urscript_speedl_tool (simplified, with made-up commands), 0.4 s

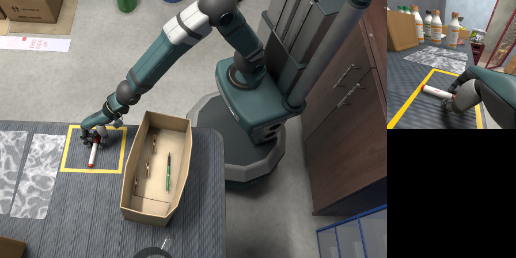R -291 990 409, -7 85 -52, -99 1 15, 12, tips 16 27 124, 16 66 125, 7 43 73. Camera 1745, 4 90 43, 100 -4 0

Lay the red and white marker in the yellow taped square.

speedl(in_tool([0.001, -0.001, -0.001, 0.00, 0.00, 0.00]), a=5)
rq_move(236)
set_thumb([0.000, 0.007, 0.000])
set_index([0.000, -0.010, 0.000])
set_middle([0.000, 0.000, 0.010])
